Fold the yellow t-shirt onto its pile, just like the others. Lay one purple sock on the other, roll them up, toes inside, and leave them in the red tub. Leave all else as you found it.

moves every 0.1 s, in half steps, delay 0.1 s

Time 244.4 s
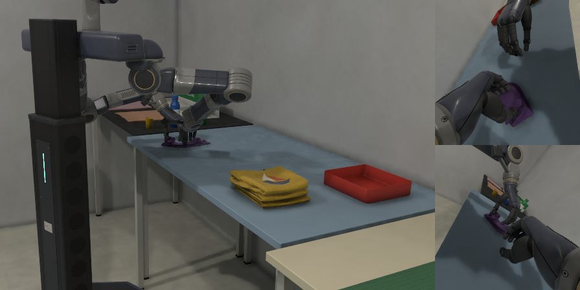C515 R467630749493591542486458589020t515530625i521564625m504565625r487565622l472567609e517557650 L454634782506600497409506540044t515483624i521424625m504423625r487423622l472421609e358604771

hold
hold
L498494499
L498490499
L498488499
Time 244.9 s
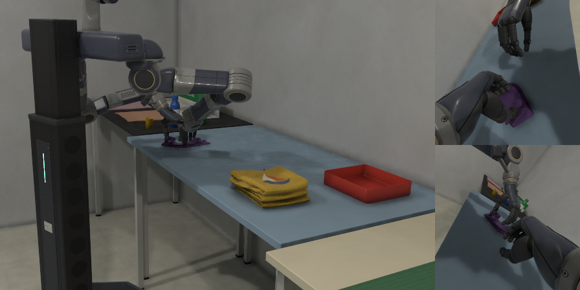C515 R467630749493591542486458589020t515530625i521564625m504565625r487565622l472567609e517557650 L454633782506600498409507540044t515483624i521424625m504423625r487423622l472421609e358604771

L498486499
L498486499
L498488501
hold
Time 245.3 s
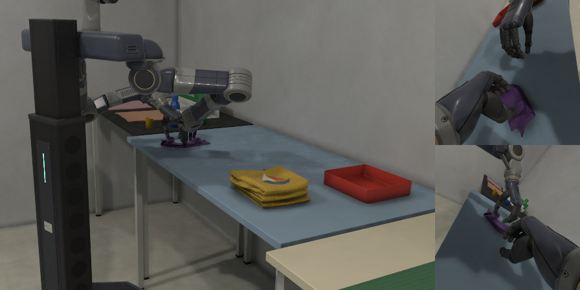C515 R467630749493591542486458589020t515530625i521564625m504565625r487565622l472567609e517557650 L453631782506600498409507540044t515483624i521424625m504423625r487423622l472421609e358603772

L498498499
hold
hold
hold
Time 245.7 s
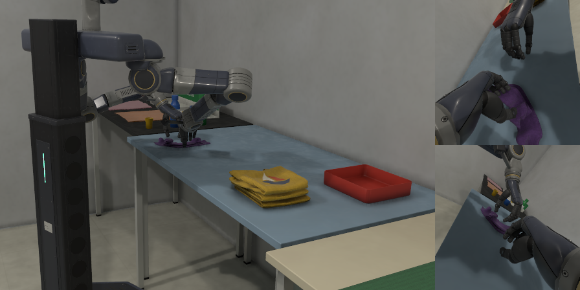C515 R467630749493591542486458589020t515530625i521564625m504565625r487565622l472567609e517557650 L453630782506600498409507540044t515483624i521424625m504423625r487423622l472421609e358603772

hold
L499500498502500506500
L499500498505500511500
L499502498506500515500
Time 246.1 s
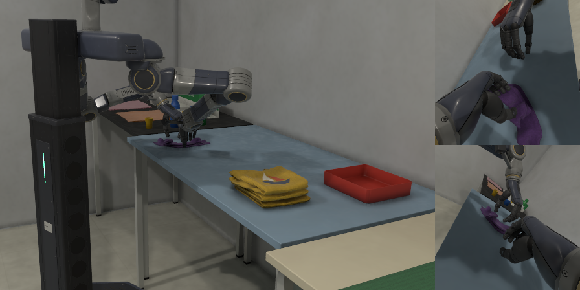C515 R467630749493591542486458589020t515530625i521564625m504565625r487565622l472567609e517557650 L453630782503600499408503540044t515483624i521424625m504423625r487423622l472421609e359602772

L501502498507500517500
L499502498510500520500
L497502497510500520500
L494502500510500520500
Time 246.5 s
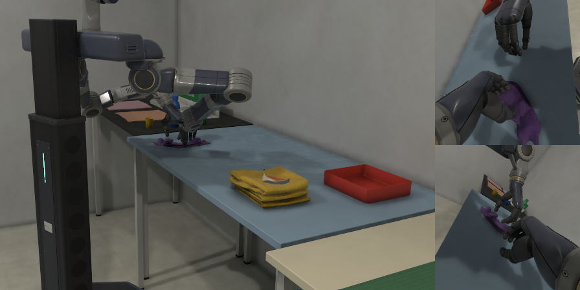C515 R467630749493591542486458589020t515530625i521564625m504565625r487565622l472567609e517557650 L453631782489599505409488540044t515483624i521424625m504423625r487423622l472421609e363598776

L492504500510500520500
L490504501507500517500e516476514
L485504504506500515500
L475504507506502513500
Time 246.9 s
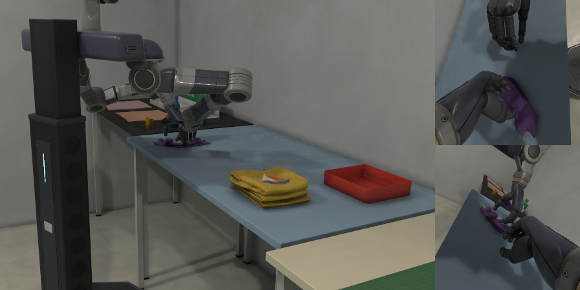C515 R467630749493591542486458589020t515530625i521564625m504565625r487565622l472567609e517557650 L451632783475596511412473538044t515483624i521424625m504423625r487423622l472421609e367593779

L468504511505502509500
L459502516
L455500517499500498500
L459500516496498493500
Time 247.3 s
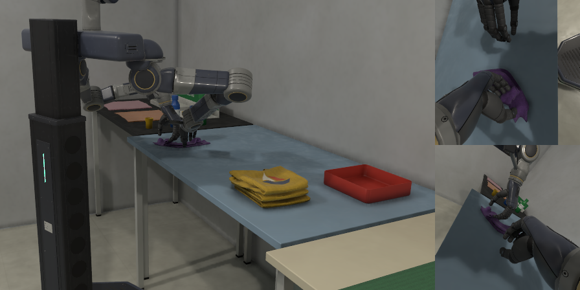C515 R467630749493591542486458589020t515530625i521564625m504565625r487565622l472567609e517557650 L443633786470594514414467538044t515483624i521424625m504423625r487423622l472421609e364592780

L463500515494500487500
L466502514494500485500
L472504512494500487500
L476506509495500489500
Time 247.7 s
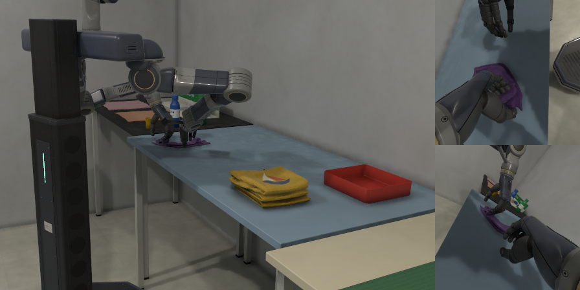C515 R467630749493591542486458589020t515530625i521564625m504565625r487565622l472567609e517557650 L435633790479597509411477539044t515483624i521424625m504423625r487423622l472421609e354597776

L479506508495500489500
L483506507495500491500
L487506504496500495500
hold
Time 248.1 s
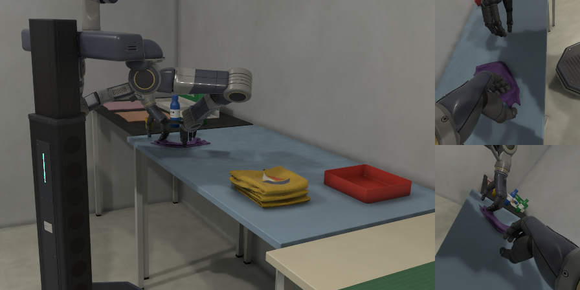C515 R467630749493591542486458589020t515530625i521564625m504565625r487565622l472567609e517557650 L431635791486599506409485540044t515483624i521424625m504423625r487423622l472421609e349600772

L498500499
hold
hold
L501500498499500498500
L503500497498500494500
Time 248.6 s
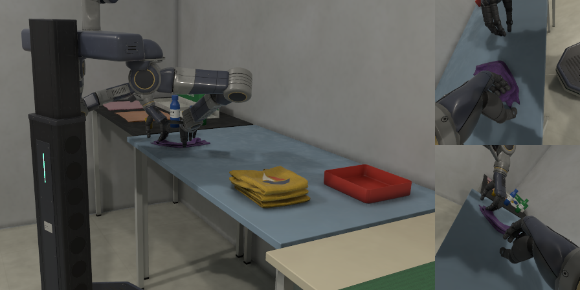C515 R467630749493591542486458589020t515530625i521564625m504565625r487565622l472567609e517557650 L431635792487599505409486540044t515483624i521424625m504423625r487423622l472421609e348601772

L503502497498500492500
L503504497498500492500e495502497
L502506499498500492500
L502506499496500493500
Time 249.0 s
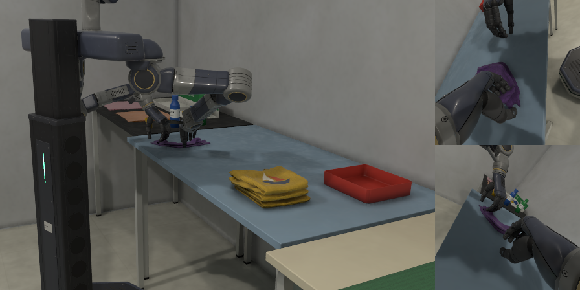C515 R467630749493591542486458589020t515530625i521564625m504565625r487565622l472567609e517557650 L432636791492600504409491540044t515483624i521424625m504423625r487423622l472421609e347602771

L499508498496500493500
L499508496
L499504498499500498500
hold
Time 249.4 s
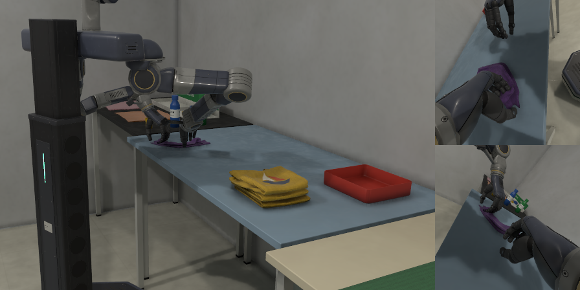C515 R467630749493591542486458589020t515530625i521564625m504565625r487565622l472567609e517557650 L433638791496600502409496540044t515483624i521424625m504424625r487423622l472421609e346604769

hold
Lt500505500i500495500m500495500r500495500l500495500
L498500499i500494500r500494500
Lt500505500
hold
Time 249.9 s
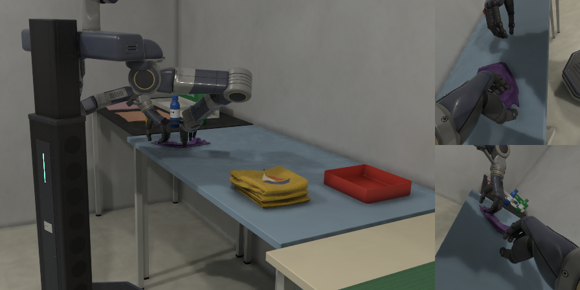C515 R467630749493591542486458589020t515530625i521564625m504565625r487565622l472567609e517557650 L433638791497600501409496540052t515487624i521419625m504419625r487419622l472417609e346604769

hold
L497500497
L495500495
L492500494500498500500
L488500493i500500501m500499501
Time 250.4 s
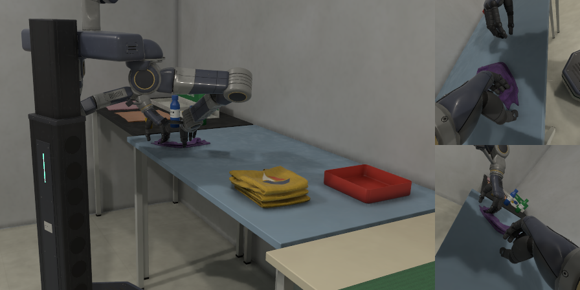C515 R467630749493591542486458589020t515530625i521564625m504565625r487565622l472567609e517557650 L432638791497600501408496540055t515488624i521418625m504419625r487417622l472416609e346604768

L482500488500496500500
L478500488499492498500
L473500485499490498500
L470500483500490500500
